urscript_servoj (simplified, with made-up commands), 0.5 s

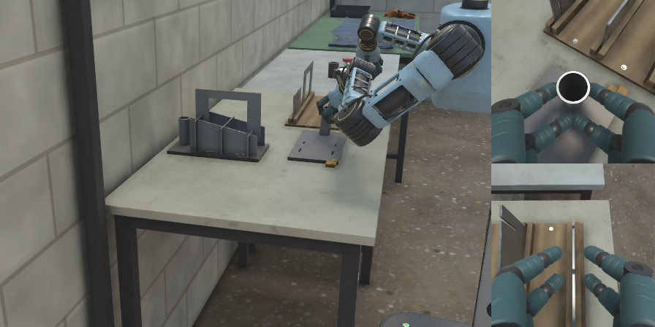R joints 0 64 9 105 29 -103 172, 415 -589 129, 8 -58 -81, -99 -14 0, 23, tips 19 -19 131, 19 20 131, -19 20 131, -19 -20 131. L joints 45 0 -72 95 20 -74 122, 443 -180 67, 47 -44 -76, -73 -68 -7, 26, tips 18 21 131, 19 -21 131, -19 -6 126, -19 6 126. Torso joints 700. Base. Camera -19 1656 597, 35 -87 -35, -93 -38 1
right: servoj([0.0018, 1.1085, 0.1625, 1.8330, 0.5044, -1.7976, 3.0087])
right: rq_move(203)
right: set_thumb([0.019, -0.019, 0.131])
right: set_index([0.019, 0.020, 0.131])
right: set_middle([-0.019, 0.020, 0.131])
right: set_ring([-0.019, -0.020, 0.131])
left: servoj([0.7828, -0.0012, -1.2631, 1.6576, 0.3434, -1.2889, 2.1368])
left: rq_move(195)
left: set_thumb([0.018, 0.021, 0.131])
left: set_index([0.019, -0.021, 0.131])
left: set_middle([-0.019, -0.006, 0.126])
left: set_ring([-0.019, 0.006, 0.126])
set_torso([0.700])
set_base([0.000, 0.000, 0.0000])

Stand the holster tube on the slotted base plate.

right: servoj([0.0001, 1.1085, 0.1641, 1.8340, 0.5043, -1.7977, 3.0088])
right: rq_move(204)
right: set_index([0.019, 0.019, 0.131])
right: set_middle([-0.019, 0.019, 0.131])
right: set_ring([-0.019, -0.019, 0.131])
left: servoj([0.7864, -0.0099, -1.2226, 1.6130, 0.4207, -1.2785, 2.1015])
left: rq_move(228)
left: set_thumb([0.019, 0.005, 0.125])
left: set_index([0.019, 0.006, 0.119])
left: set_middle([-0.019, 0.003, 0.121])
left: set_ring([-0.019, -0.003, 0.121])
set_base([0.000, 0.000, 0.0001])
